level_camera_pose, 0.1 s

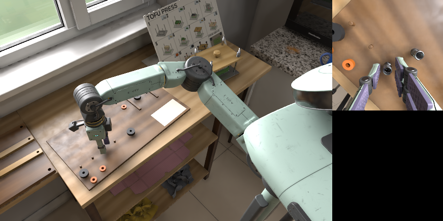R -223 824 538, 0 100 0, -13 0 99, 28. Base. Camera 864, 0 76 65, 100 -1 0
R444706384500600500487500599028 B500500500

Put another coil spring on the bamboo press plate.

R444706384500600500487500599010
